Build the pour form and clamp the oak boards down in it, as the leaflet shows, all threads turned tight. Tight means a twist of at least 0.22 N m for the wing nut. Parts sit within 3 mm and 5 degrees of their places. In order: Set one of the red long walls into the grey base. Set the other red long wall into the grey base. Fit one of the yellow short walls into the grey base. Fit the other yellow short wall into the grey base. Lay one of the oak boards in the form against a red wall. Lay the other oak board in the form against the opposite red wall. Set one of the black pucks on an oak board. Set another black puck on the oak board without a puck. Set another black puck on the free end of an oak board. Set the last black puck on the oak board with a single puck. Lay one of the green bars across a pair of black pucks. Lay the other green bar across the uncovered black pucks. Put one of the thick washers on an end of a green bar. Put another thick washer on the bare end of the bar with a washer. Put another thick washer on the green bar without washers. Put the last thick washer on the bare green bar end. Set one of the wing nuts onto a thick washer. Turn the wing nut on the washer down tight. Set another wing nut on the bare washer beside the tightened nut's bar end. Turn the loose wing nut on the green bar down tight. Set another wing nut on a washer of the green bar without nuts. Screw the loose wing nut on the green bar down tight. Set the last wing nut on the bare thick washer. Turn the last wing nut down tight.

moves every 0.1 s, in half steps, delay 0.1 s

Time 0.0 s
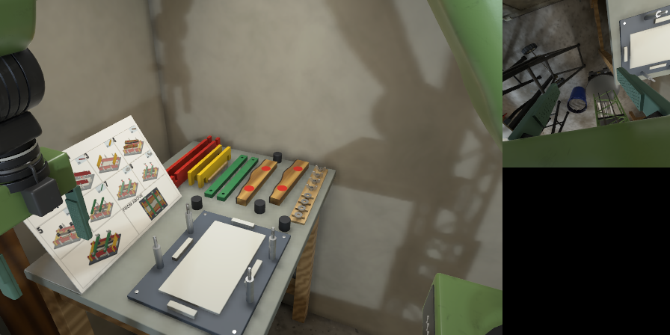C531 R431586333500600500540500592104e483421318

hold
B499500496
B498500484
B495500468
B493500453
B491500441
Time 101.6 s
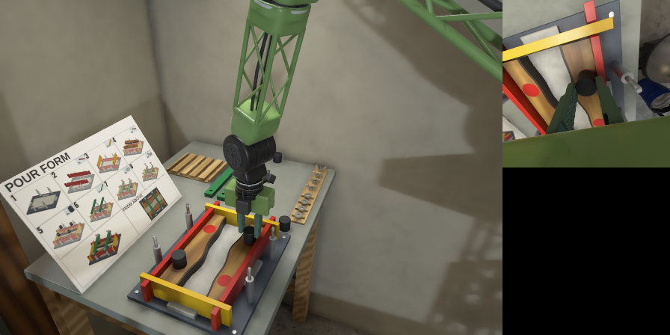C531 R498649414500600500592500460032e525477385

hold
hold
R500500500500500500510
hold
hold
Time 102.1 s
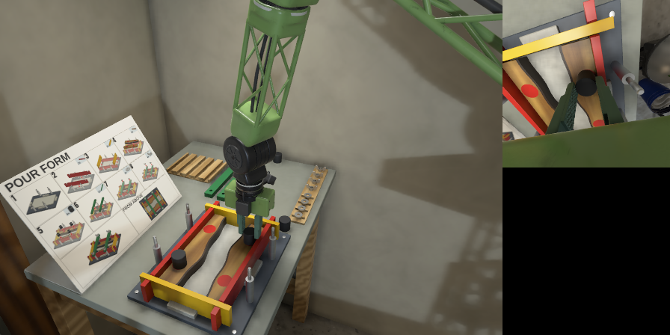C531 R498649414500600500592500460042e525477385

hold
hold
hold
R500484500
R500464502
R504440517
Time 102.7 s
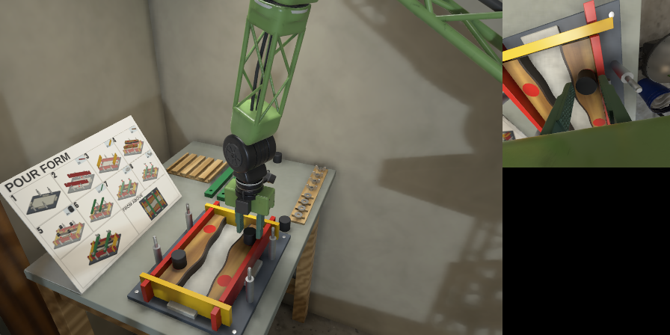C531 R498644414500600500592500460042e527474384

R508430539502500498508
R516450572504500496500
R520480597506500497500
R522502611506500497500
R522506613506500497500
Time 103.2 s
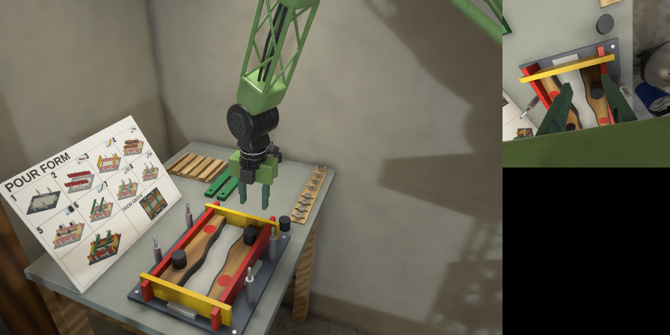C531 R503636437502600504592500460050e536471389

R522506611508500497500
R522508611508500497500
R524508611508500497500
R524508611508500497500
R522508611508500497500
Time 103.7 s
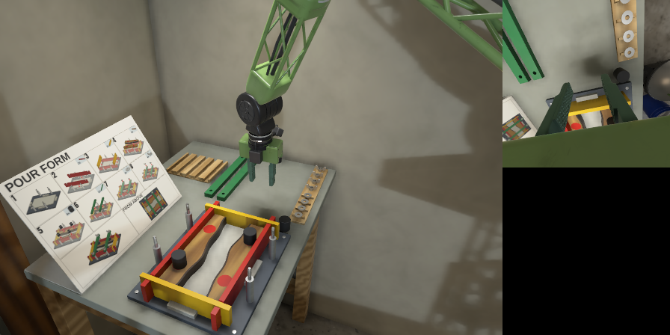C531 R508637464505599510592499460050e543480401

R522508613508500497500
R522508611508500499500
R522508611508500499500
R522508611508500497500
R522508611508500497500
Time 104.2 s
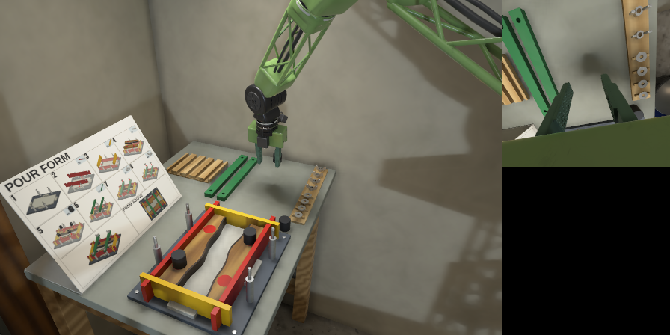C531 R514639493507598516592500460050e549494413

R522508611508500497500
R522508611508500497500
R522508611508500497500
R522510609508500497500
R519520601
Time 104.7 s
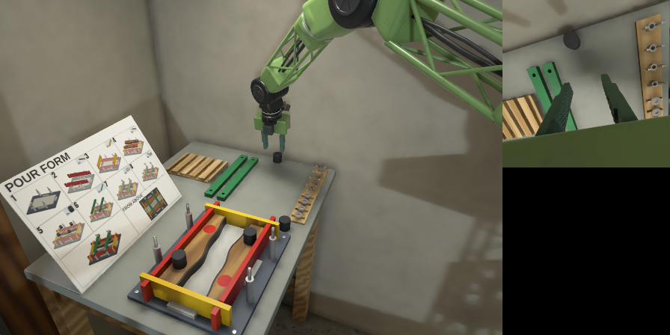C531 R520641523510597522591499460050e555513424

R517532586506500499500
R510540555
R504536523
R500522504
hold
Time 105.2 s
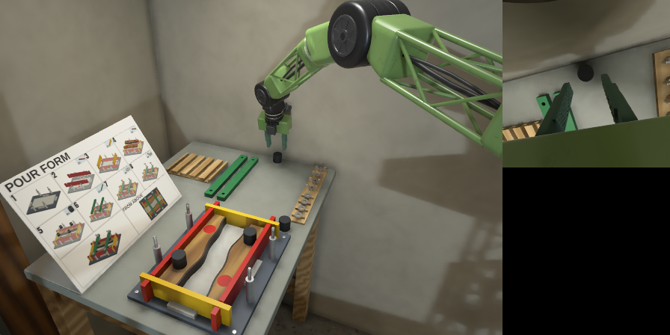C531 R523650535511596524591500459050e557529429

hold
hold
hold
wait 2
R502512504500498500496
R503526508
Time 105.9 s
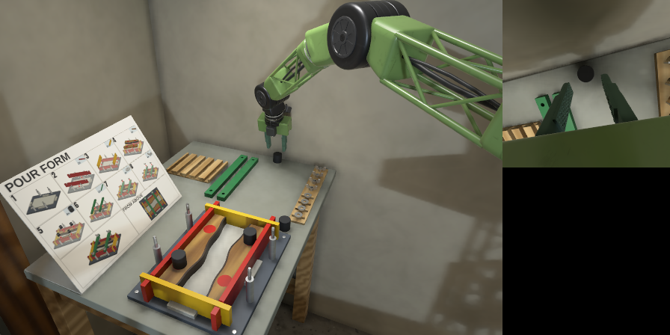C531 R523650535511596525592500460050e557530430

R505538511
R505538511
R503534508
R503528508
R502516504
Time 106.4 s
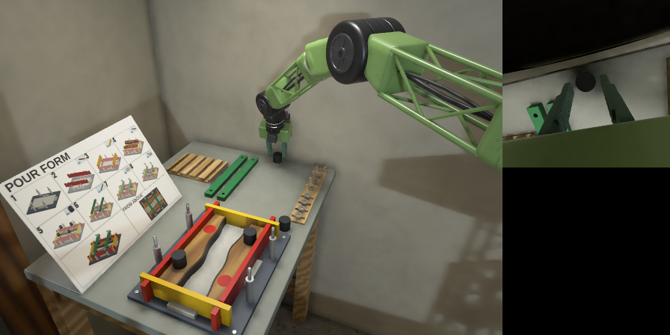C531 R524659538511596525592500460046e558539432

hold
hold
R500498500502500500460
R500500500500500500460
R500500500500500500460
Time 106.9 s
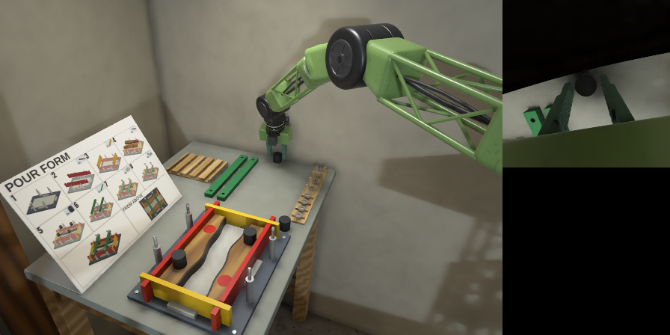C531 R524660538511596525592500460034e558540432

R500502500500500500466
hold
hold
hold
hold
R498484500
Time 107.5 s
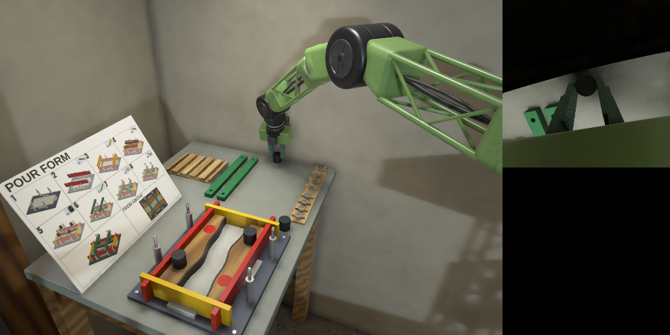C531 R524660538511596525592500460032e558540432

R497468494
R487452470
R474450445
R462458422
R456474409
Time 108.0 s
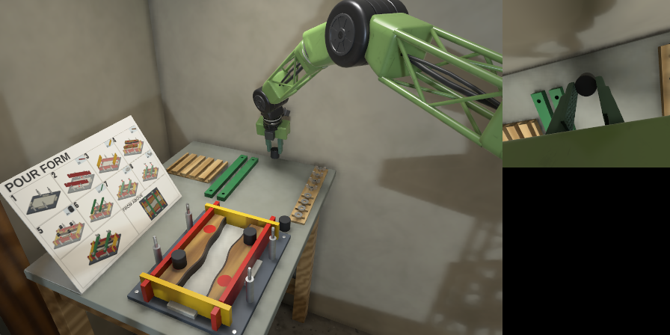C531 R519650528511596526592500460032e554523426

R452482402
R452482400
R452482400
R452484400
R452484400
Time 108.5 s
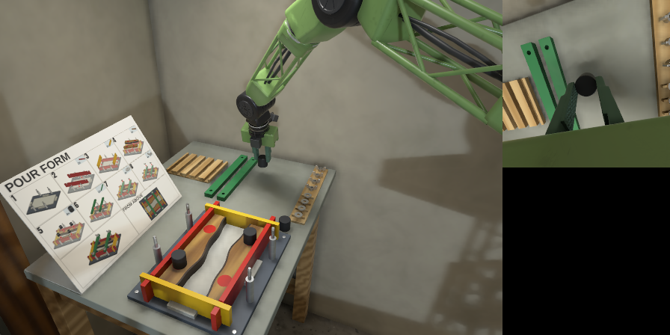C531 R505645499511596526592500460032e543504414

R452482400
R454482403
R452482402
R452484400
R452484402
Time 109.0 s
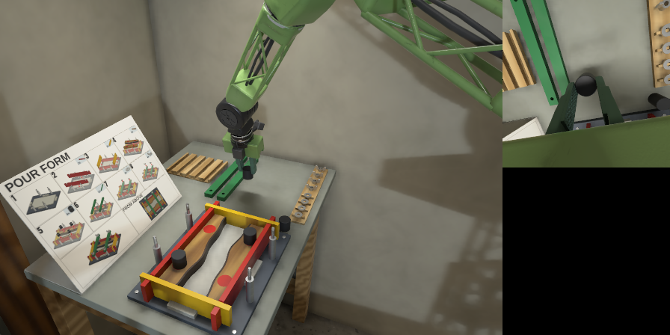C531 R493640472511596526592500460032e532491400

R452484402
R452482400
R452482400
R452484402
R454484403
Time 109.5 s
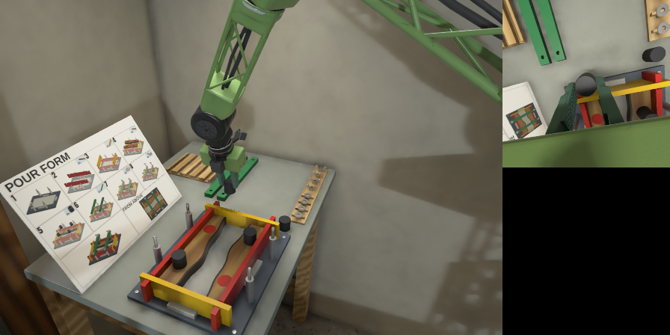C531 R480636446511596526592500460032e522481384

R454486403
R456496409500502500500
R462512422
R477528451
R490532477498500500500
